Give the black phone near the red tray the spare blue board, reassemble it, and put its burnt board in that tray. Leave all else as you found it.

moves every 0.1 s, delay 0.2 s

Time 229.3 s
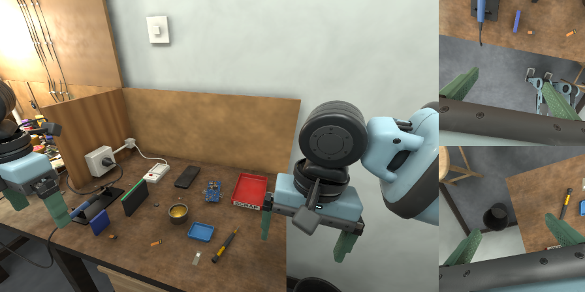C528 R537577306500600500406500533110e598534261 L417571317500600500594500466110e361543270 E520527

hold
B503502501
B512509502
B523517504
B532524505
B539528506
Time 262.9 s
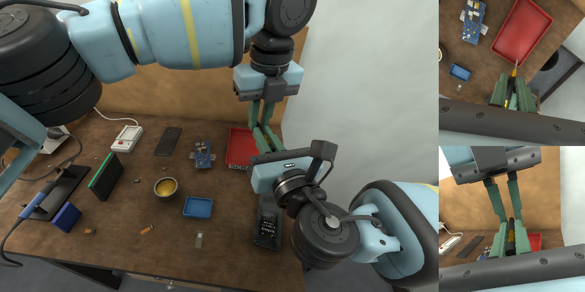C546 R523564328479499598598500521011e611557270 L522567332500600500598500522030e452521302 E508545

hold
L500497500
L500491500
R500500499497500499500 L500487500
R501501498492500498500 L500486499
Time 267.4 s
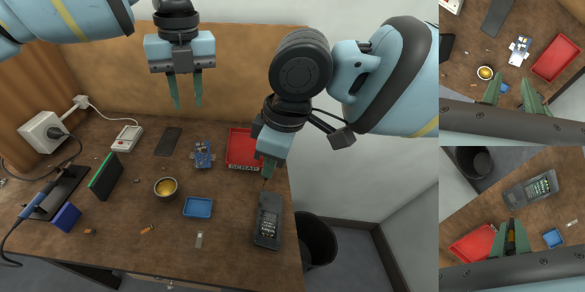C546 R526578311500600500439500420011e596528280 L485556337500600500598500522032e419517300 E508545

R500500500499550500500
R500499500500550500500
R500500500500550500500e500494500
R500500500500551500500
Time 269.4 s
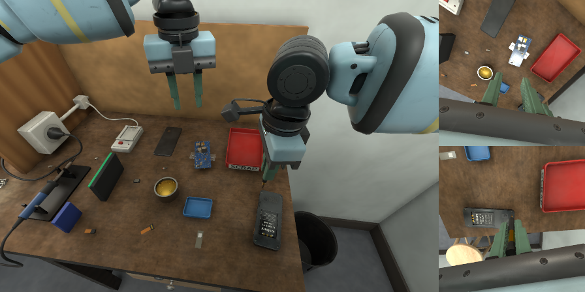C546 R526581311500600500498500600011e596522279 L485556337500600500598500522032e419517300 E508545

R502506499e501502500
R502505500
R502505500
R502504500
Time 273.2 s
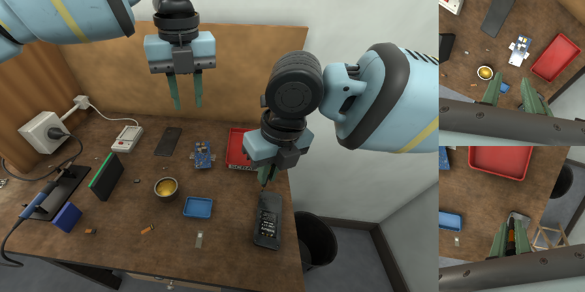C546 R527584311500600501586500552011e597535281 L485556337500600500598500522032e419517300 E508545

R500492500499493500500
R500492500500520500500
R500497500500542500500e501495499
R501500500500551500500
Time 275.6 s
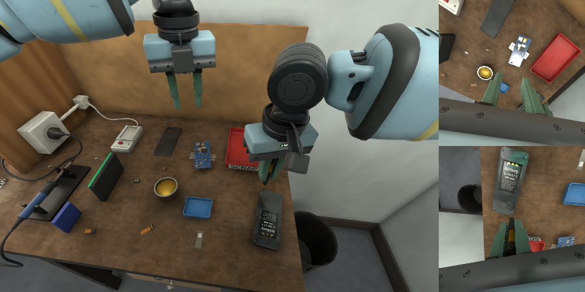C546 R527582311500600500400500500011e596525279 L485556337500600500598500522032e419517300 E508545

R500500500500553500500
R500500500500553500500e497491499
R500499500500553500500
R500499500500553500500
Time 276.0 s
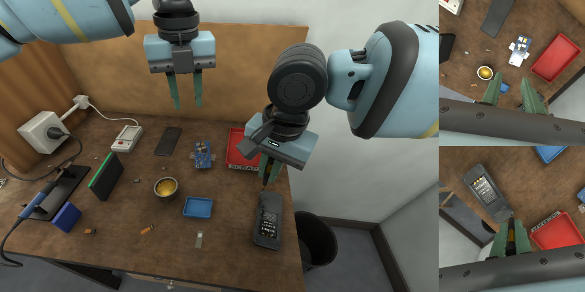C546 R527582311500600500431500572011e596521278 L485556337500600500598500522032e419517300 E508545

R500500500500549500500
R500501500500530500500
R500500500500510500500
hold
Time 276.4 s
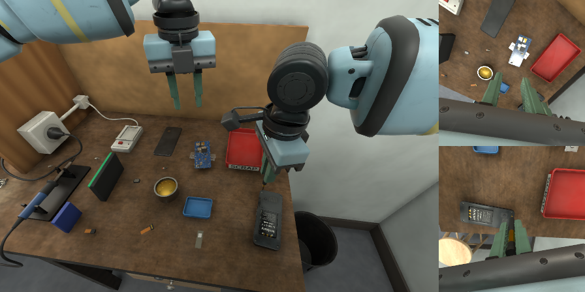C546 R527582311500600500497500600011e596519278 L485556337500600500598500522032e419517300 E508545

R500500500500500500500
R500501500
R500507500e498500501
R500512499499497500500
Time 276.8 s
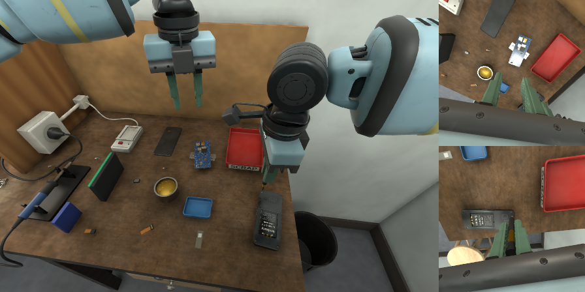C546 R527582311500600500501500600011e596519278 L485556337500600500598500522032e419517300 E508545

R500508499500478500500
R500504500500458500500
R500504500500449500500e500508502
R500504500500447500500e501506501
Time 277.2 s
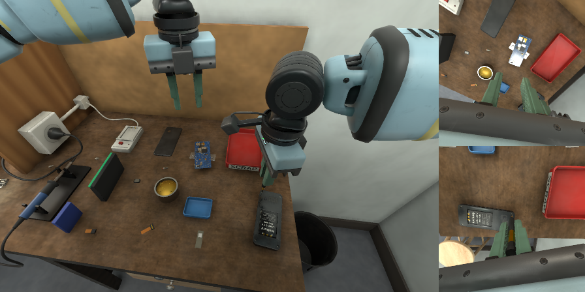C546 R527584311500600501469499595011e596521279 L485557337500600500598500522032e419517300 E508545

R501504500500447500500e500508502
R501504500500447500500e500508502
R501504500500447500500e502508501
R501504500500447500500e501509502
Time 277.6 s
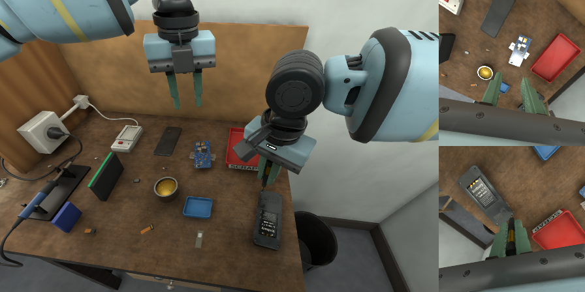C546 R526584311500600501410499544011e596523279 L485556337500600500598500522032e419517300 E508545

R501504500500447500500e501508501
R500504500500447500500e501508501
R500504500500446499500e499508502
R500504500500446499500e501508501
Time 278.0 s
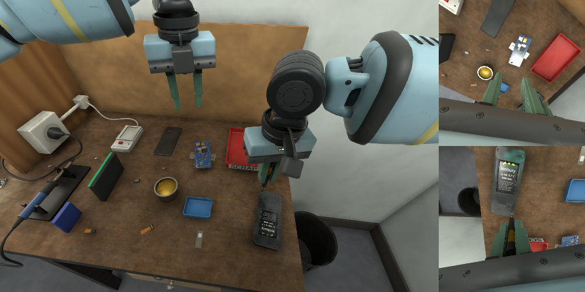C546 R527584311499600500406500466011e597526279 L485556337500600500598500522032e419517300 E508545

R501504500500447500500e500506501
R501504500500447500500e502506500
R500504500500447500500e500506501
R500504500500447500500e500506501
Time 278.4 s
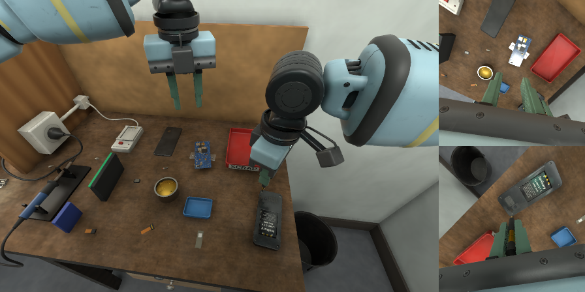C546 R527585311500600501459500409011e597529280 L485557337500600500598500522032e419518300 E508545

R500504500500447500500e500507501
R500504500500446500500e500507501
R500504500500446500500e500507501
R500504500500447500500e500507501
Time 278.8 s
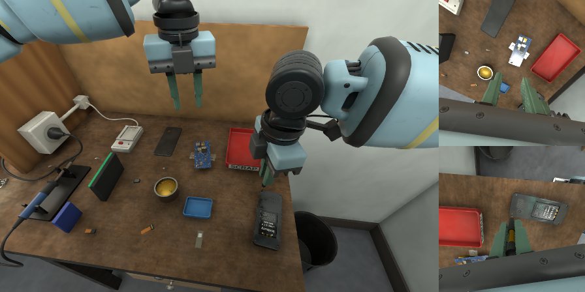C546 R526584311500600501537501407011e597530280 L485556337500600500598500522032e419517300 E508545

R500504500500447500500e501504500
R500504499500447500500e501505500
R500504499500447500500e501505500
R501504500500447500500e501505500
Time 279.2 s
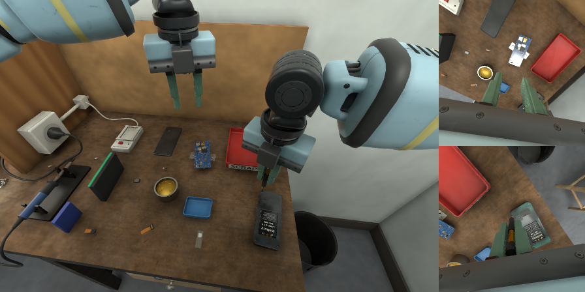C546 R526584311500600501593500462011e597532280 L485556337500600500598500522032e419517300 E508545

R501504500499447500500e502507500
R501504500499447500500e499505501
R500504500500447500500e501505500
R500503500500450500500e501505500
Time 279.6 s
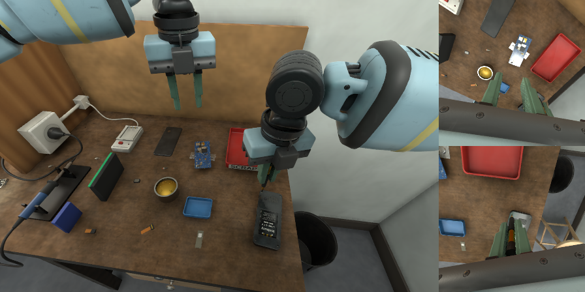C546 R527584311500600500592500540011e597533280 L485556337500600500598500522032e419517300 E508545

R500498500500469500500
R500493500500492500500
R500492500500520500500
R501496500500542500500e501495499
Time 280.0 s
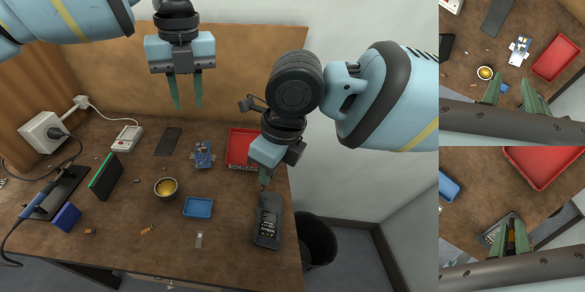C546 R526583311500600500564500577011e597533280 L485557337500600500598500522032e419517300 E508545

R501499500500551500500e501495499
R500500500499553500500
R500500500499552500500e499496500
R500500500500552500500
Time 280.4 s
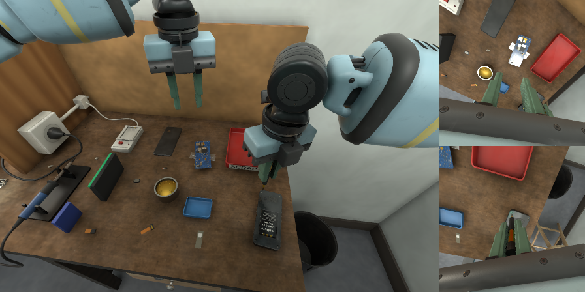C546 R527582311500600500599500516011e597532280 L485557337500600500598500522032e419517300 E508545

R500500500500553500500e500493499
R500500500500553500500
R500500500500552499500
R500500500499552499500e499496500
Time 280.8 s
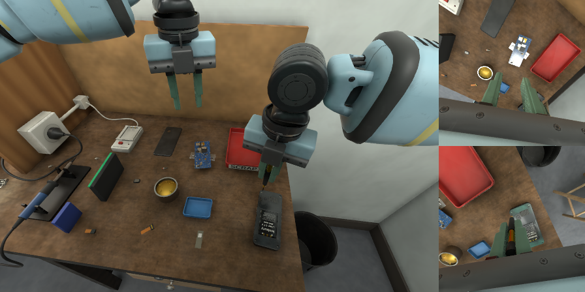C546 R527582311500600500580500440011e597530280 L485557337500600500598500522032e419517300 E508545

R500500501499553500500
R500500500500553500500e500494499
R500500500500553500500
R500500500500552500500e500493499
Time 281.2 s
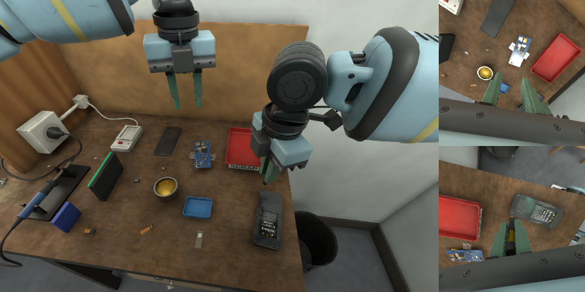C546 R527582311500600500512500401011e597527279 L485556337500600500598500522032e419517300 E508545

R500500500499552500500
R500499500500552500500
R500500500500553500500e499494499
R500500500500553500500
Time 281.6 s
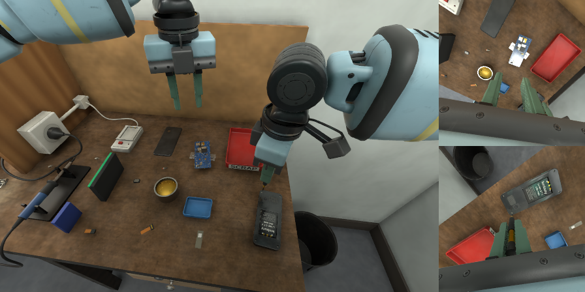C546 R527582311500600500437500422011e596525279 L485556337500600500598500522032e419517300 E508545

R500500500499552500500e498492499
R500500500499552500500
R500500500500553500500
R500500500500553500500e499491498
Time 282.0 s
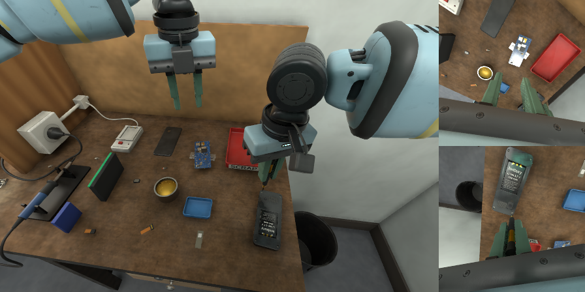C546 R527582311500600500400500491011e596522279 L485556337500600500598500522032e419517300 E508545

R500500500500553500500
R500499500500553500500
R500500500499552500500e497492499
R500500500499552500500
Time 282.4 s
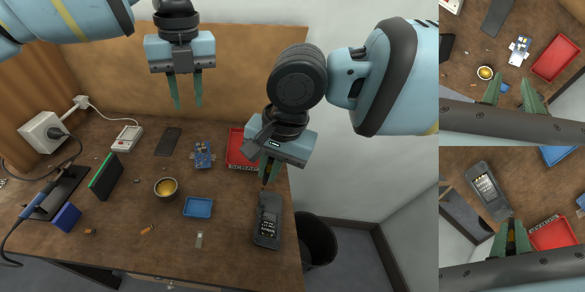C546 R527582311500600500425500566011e596519278 L485556337500600500598500522032e419517300 E508545

R500500500500552500500
R500500500500549499500e497490498
R500500500500531500500
hold
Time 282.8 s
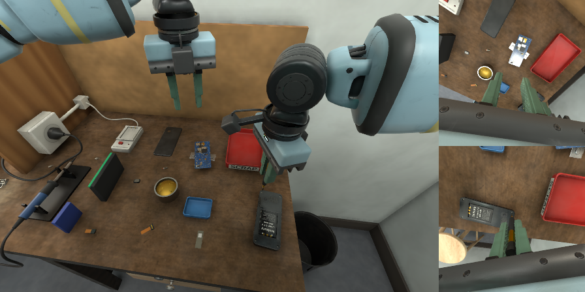C546 R526582311500600500493500600011e594515277 L485557337500600500598500522032e419517300 E508545

R501500500500501500500
hold
R500501500
R500506500
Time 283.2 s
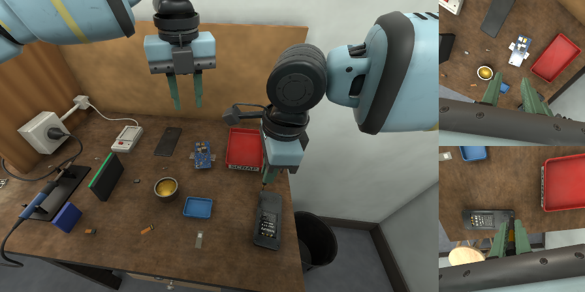C546 R527582311500600500502500600011e594515277 L485557337500600500598500522032e419517300 E508545

R500511500500497500500
R500508500500478500500
R500504499500458500500
R500504499500449500500e501508502
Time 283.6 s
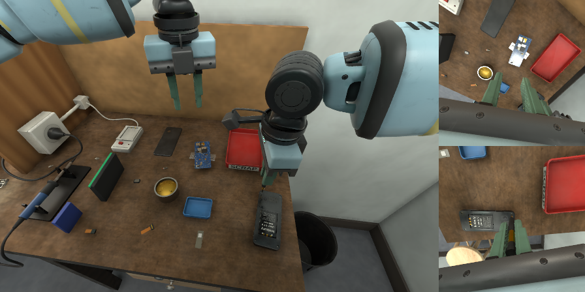C546 R527584311500600500488500599011e594517278 L485557337500600500598500522032e419517300 E508545

R500504500500447500500e500507502
R500504500500447500500e502510502
R500504500500447500500e502510502
R501504500500447500500e501509502
